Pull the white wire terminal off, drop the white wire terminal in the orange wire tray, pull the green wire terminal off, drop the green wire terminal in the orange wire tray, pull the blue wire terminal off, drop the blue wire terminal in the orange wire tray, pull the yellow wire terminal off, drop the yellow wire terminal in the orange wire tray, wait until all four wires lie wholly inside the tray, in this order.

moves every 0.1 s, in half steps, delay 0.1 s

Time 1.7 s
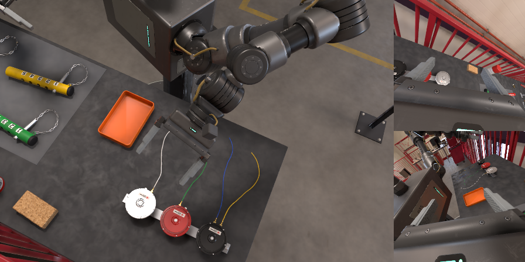C564 R412668415582537456448517416110e337691483 L491674310441549436420465548110e586625383

hold
B496500502
B485500507
B471500514
B457499521
B447499527
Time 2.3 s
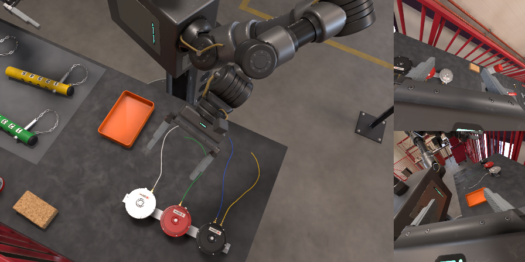C564 R418668418583536458450518415110e341691485 L499675315443549435418465546110e591625389

L508496506 B440498530
L502500502e498496506 B437498530
R500500500 B439498529
B445499525
B454499522
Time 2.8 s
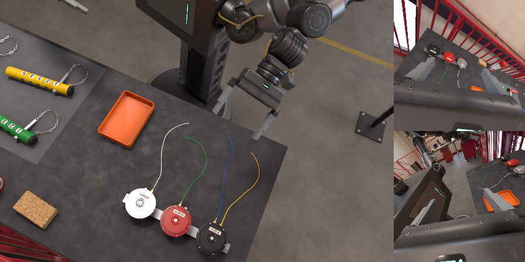C564 R446668433587537467459517410110e360691491 L538674340450549429414465537110e619624422

B467499516
R494502495 L493502493e503504494 B481500510
L493502493
hold
hold
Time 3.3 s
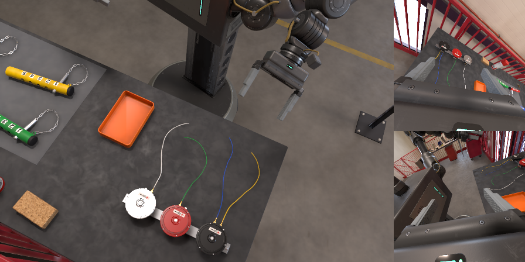C564 R456668440588537471463517409110e369691495 L551674351452549427413465533110e632625439

hold
hold
hold
hold
hold
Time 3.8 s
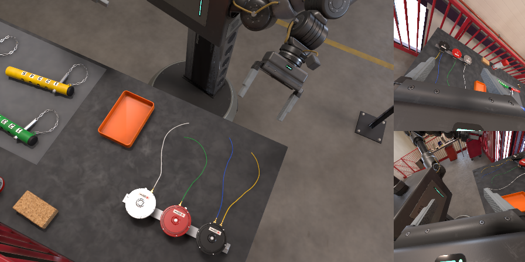C564 R455668440588537471463517409110e369691495 L551674350453549427412465533110e632625439

hold
hold
L493514491500506504460e522530466
L482530480499512508460e545568429
L470554462498520516460
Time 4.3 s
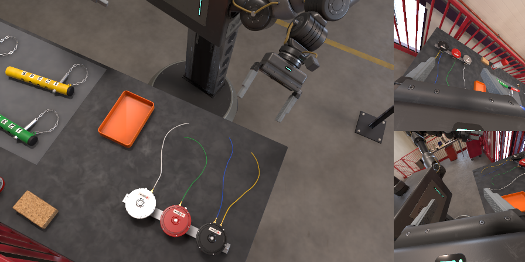C564 R455668440588536471463517409110e369691494 L550676350450548428414464535102e633626437

L466568450496524520460
L456580442495528524460
L448582444495530522462
L438586448496528516500
L429588451497524508500
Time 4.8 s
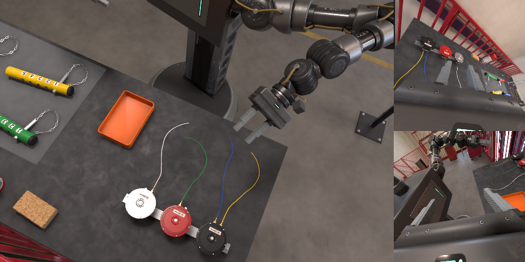C564 R455668440588537471463517409110e369691494 L540693337429536440430452554030e645658410

L420586460500514496500
L413580468502506484500
L416568480503498474500
L423556487504494470500e382646373
L428546492504488468500e353606378
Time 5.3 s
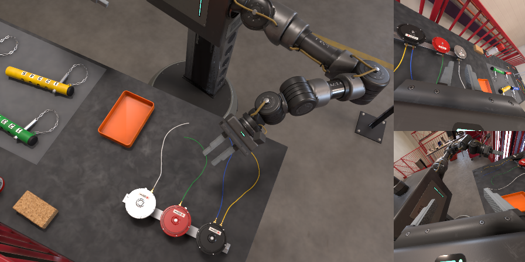C564 R455668440588537471463517409110e369691495 L520712329427543447431458559028e634687383

L426542495504486464500e335546384
L430536498502486464500e338498402
L438528499502488468500e363452429
L448526498501488472500e393418451
L452528498503488472500e398392464
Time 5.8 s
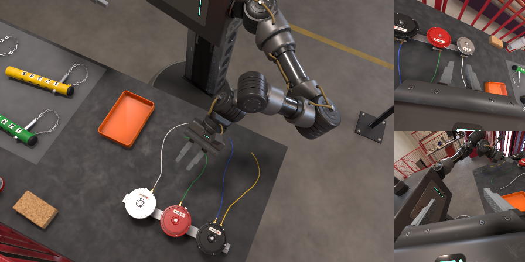C564 R455668440588536471463517409110e369691494 L503722328446562442418476552028e599698358

L444534495504488468500e380386472
L439542491504488466500e365396482
L436554478502488470500e372424491
L447560472501490476500e391448499
L468554468e435472502
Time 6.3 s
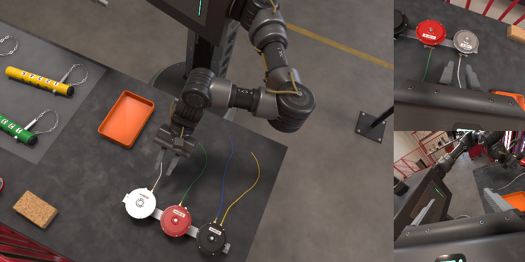C564 R455668440588536471463517409110e369691494 L489732325469573440410497543028e571675352

L485540474e474492501
L496522485502500500500
hold
hold
hold
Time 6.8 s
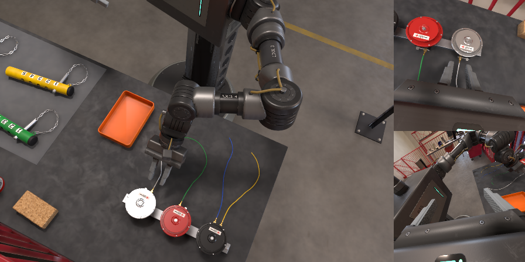C564 R455668440588537471463517409110e369691494 L486738321472575440409500541028e562671352

hold
L499512492500500500483
L494524483
L492530479
L490528481
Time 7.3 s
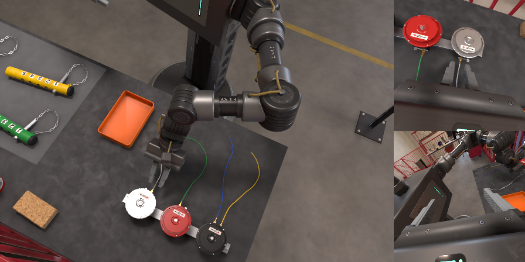C564 R455668440588537471463517409110e369691495 L485741319472575440409500541015e562673352

L492524483
L494520485
L493514487
L495512491
L496506496
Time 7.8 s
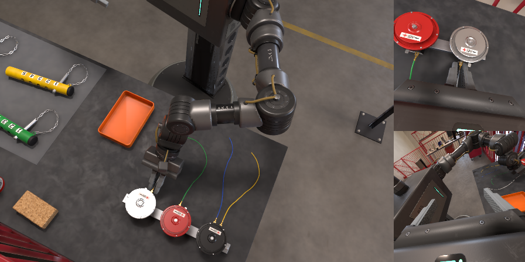C564 R455668440588537471463517409110e369691495 L483746315473575440409500541011e561677351

hold
hold
hold
L500500500500500500489
hold
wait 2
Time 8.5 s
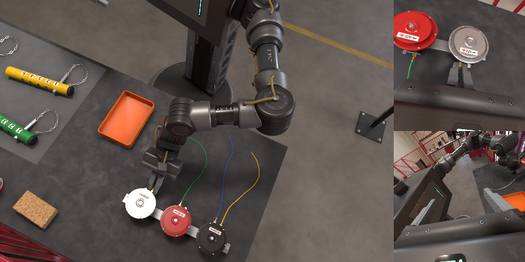C564 R455668440588537471463517409110e369691495 L483747315472575440409500542007e561678351

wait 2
L502498500
hold
L504498504
L505498509
L507498513
L508498517
L511498523
L513498528
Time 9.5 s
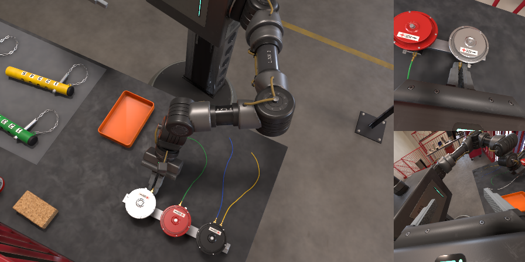C564 R455668439588536471463517409110e369691495 L483747315472574439409500541007e561678351

L516498534
L516498534
L514490536e504482502
L510472537e495454507
L504442537e490420515
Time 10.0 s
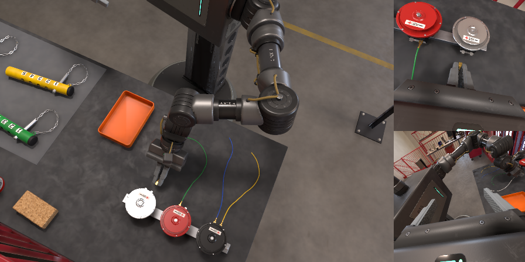C564 R455668440588537471463517409110e369691494 L487746322472575440409500541007e563676352

L498418536e483392526
L494402532e484386534
L489396529e485388541
L483392524e489396545
L477388521e488398551
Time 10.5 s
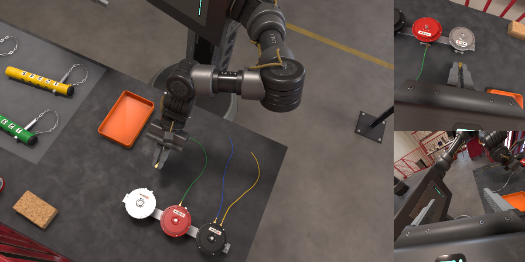C564 R455668440588536471463517409110e369691494 L486727330472575439409500542007e560654358

L474388519e488406553
L468388516500502500500e486420551
L464392512
L457394507
L449398504e463440554
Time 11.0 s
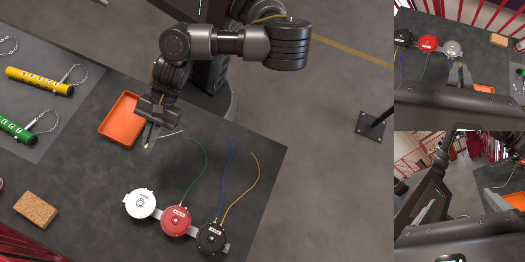C564 R455668440588536471463517409110e369691495 L479701335472575440409500542007e556633369

L439404503e451442559
L429410504e437454557
L417422506
L410442513
L410466526
